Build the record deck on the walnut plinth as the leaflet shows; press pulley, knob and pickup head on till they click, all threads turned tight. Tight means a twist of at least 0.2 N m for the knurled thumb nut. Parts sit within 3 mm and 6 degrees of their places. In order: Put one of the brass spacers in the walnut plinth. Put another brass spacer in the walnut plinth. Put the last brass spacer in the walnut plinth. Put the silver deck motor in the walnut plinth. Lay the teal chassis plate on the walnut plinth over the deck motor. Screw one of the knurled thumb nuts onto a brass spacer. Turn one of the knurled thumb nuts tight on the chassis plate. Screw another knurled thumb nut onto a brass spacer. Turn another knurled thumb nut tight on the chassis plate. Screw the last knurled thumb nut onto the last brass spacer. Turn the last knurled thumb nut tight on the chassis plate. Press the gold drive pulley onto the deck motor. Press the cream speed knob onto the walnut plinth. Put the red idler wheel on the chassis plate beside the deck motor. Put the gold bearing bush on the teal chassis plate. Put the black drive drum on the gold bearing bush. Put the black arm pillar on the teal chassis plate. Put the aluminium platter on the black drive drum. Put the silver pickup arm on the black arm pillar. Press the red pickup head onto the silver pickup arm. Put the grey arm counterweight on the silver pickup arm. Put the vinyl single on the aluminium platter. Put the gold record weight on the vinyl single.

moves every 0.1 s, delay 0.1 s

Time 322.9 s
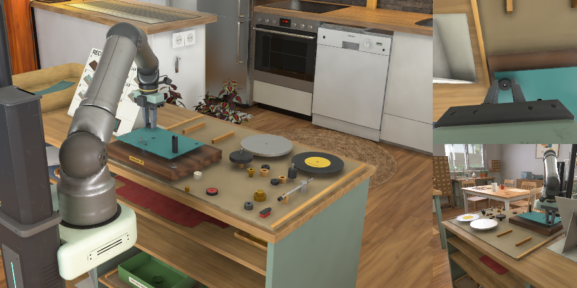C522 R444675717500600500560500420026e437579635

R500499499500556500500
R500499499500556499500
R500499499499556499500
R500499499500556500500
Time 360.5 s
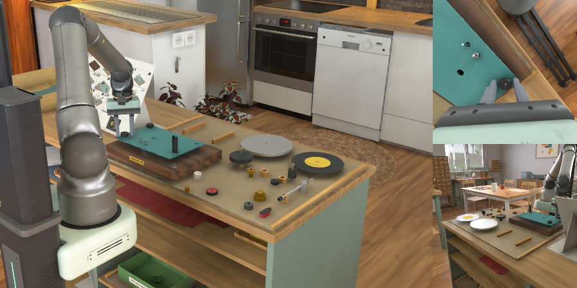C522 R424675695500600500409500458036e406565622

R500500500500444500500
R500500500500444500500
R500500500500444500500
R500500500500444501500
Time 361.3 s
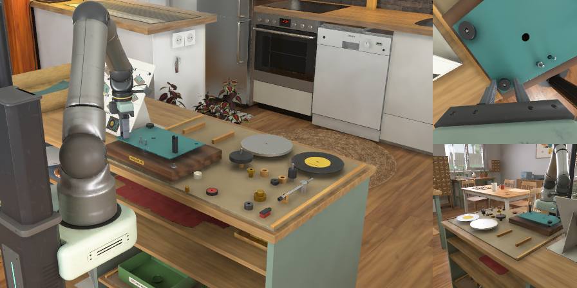C522 R424675694500600500558500418036e422563622

R500500500500444500500
R500500500500444500500
R500500500500444500500
R500500500500444500500
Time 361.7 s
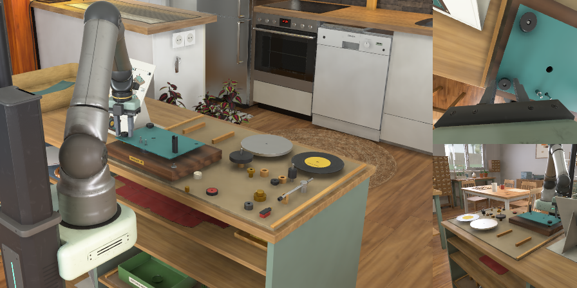C522 R425675695500600500600500492036e430563621

R500500500500444500500
R500500500500444500500
R500500500500444500500
R500501500500444500500
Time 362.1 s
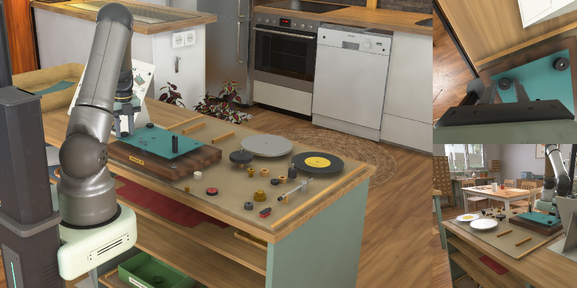C522 R424675695500600500578500563036e436564621

R500501500500443500500
R500500500500444500500e514505500
R500500500500444500500
R500500500500444500500
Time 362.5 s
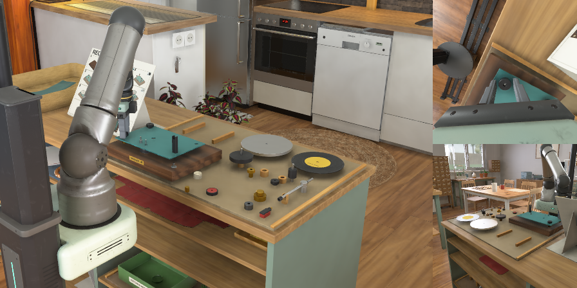C522 R424675695500600500501500600036e444566622

R500500500500444500500
R500500500500444500500
R500500500500444500500
R500500500500444500500
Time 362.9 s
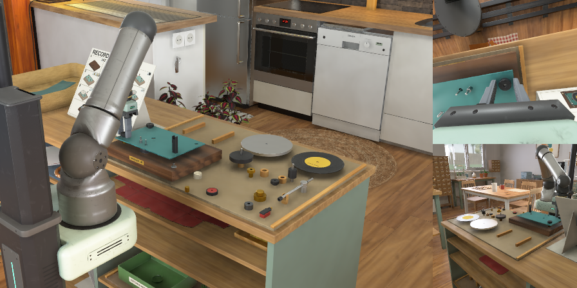C522 R424675695500600500417500556036e454571622

R500500500500444500500
R500500500500457501500
R500500500500480501500
hold
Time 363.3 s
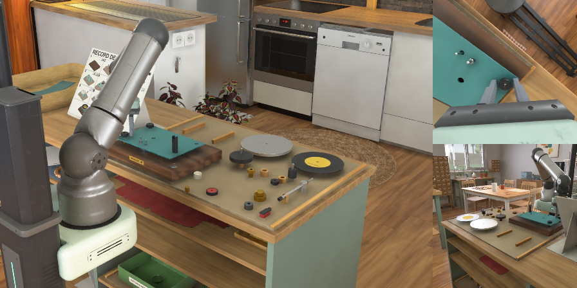C522 R425675695500600500401500489036e460574623

hold
hold
R500500500500500500480
hold
hold
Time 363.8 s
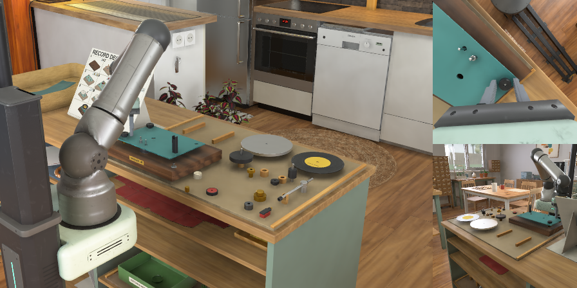C522 R424675695500600500401500487026e460574623

hold
R500500500500513500500
R500500500500537500500
R500500500500552500500
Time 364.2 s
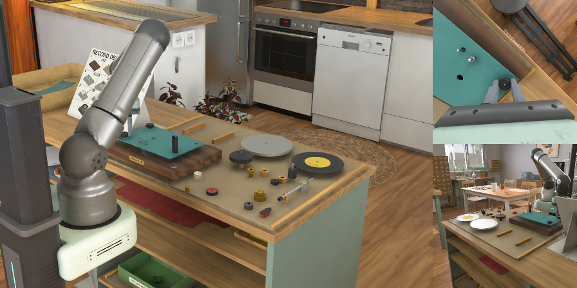C522 R424675695500600500400500495026e459574622

R500500500500556499500
R501500500500556499500
R501500500500556500500
R501500500500557500500
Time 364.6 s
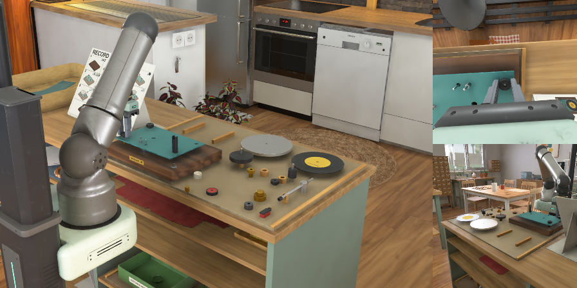C522 R424675695500600500438500578026e449568622

R501500500500557499500
R501500500499556499500
R501500500499556500500
R501500500500556500500
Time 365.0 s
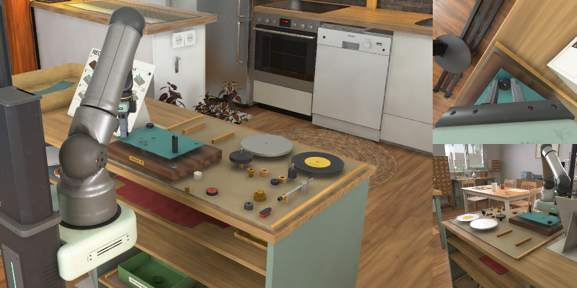C522 R424675695500600500510500599026e442566622

R501500500500556500500
R501500500499557500500
R501500499499557500500
R501500499500556499500
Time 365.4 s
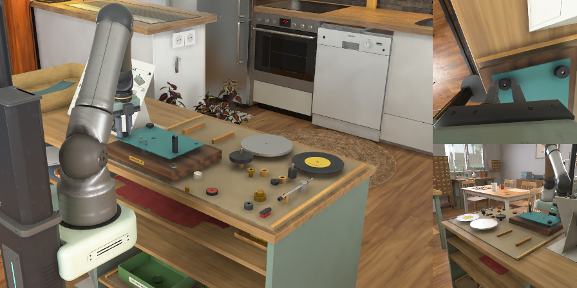C522 R424675695500600500589500546026e432563621

R501500499500556499500
R501500499499557500500
R501500499499557500500
R501500499500556500500
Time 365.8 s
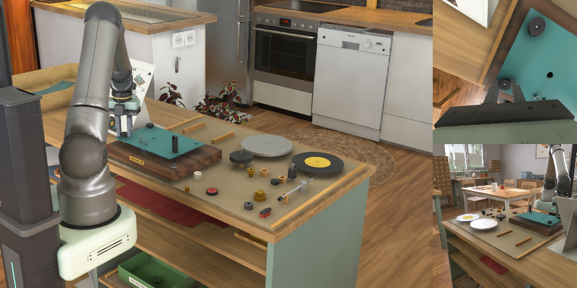C522 R424675695500600500596500472026e426563621

R501500499500556500500
R501500500500557500500
R500500500500557500500
R500500500500556500500
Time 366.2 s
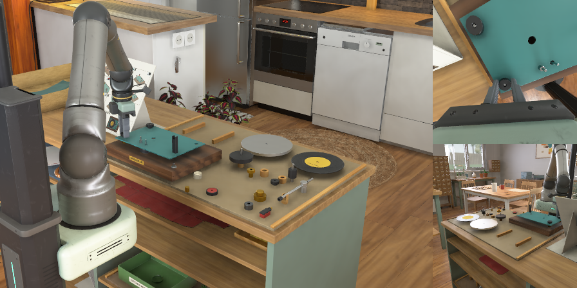C522 R424675695500600500529500404026e417563622

R501499500499556500500
R501499500499557500500
R501499500500557499500
R500499500500557499500
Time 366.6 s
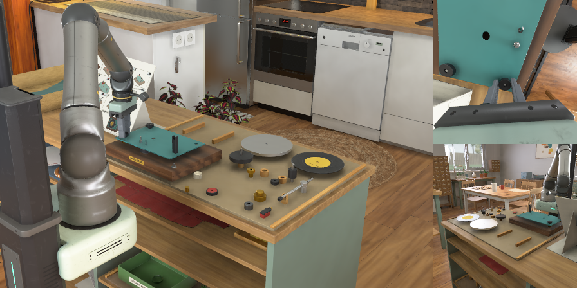C522 R425675694500600500446499416026e409564622

R499500501500557500500
R500500501500544500500
R501500501500521500500
hold
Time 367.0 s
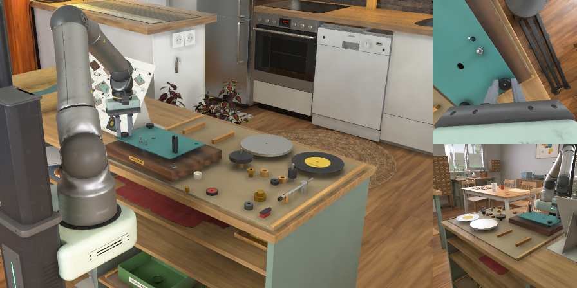C522 R424675695499600500404499472026e404566622

hold
R501500500500511499500
R501500500500519499500
R501500500500513499500
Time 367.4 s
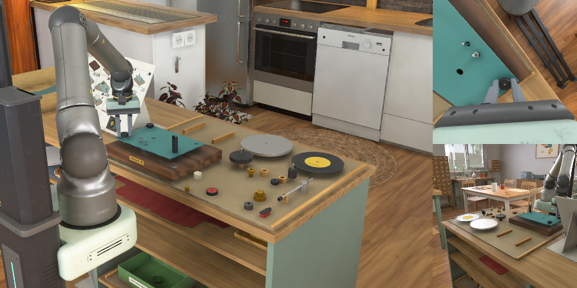C522 R424675694500600500401500485026e402567622

R501500500500505500500
hold
hold
R501500500500511500500
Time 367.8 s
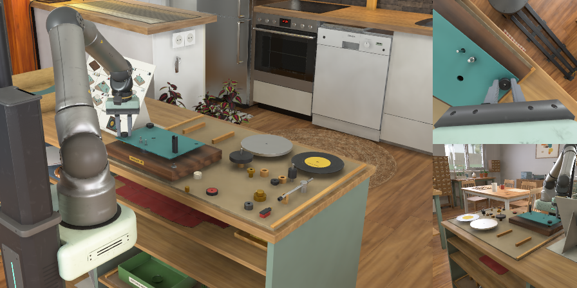C522 R424675695500600500400500492025e402567622

R501500500500520500500
R501500500500515500500
hold
hold
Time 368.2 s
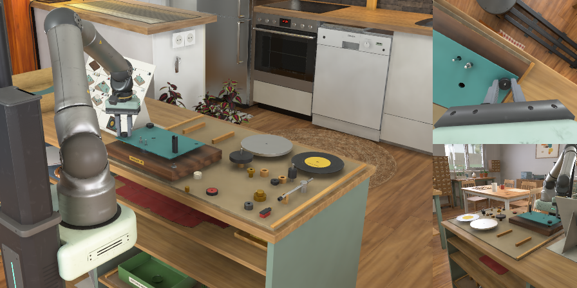C522 R424675695499600500401499511026e400567623

R501500500500500499511
hold
R500501500500500500500
hold
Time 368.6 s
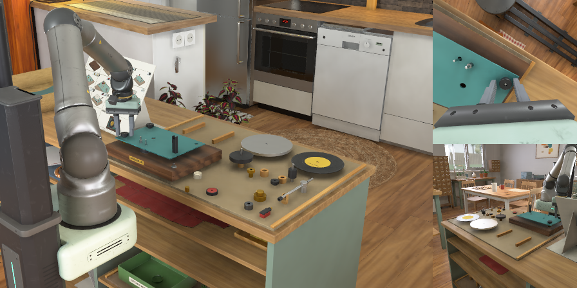C522 R425675695500600500401500512037e400567623

hold
hold
R501493499
R505484497500499500500
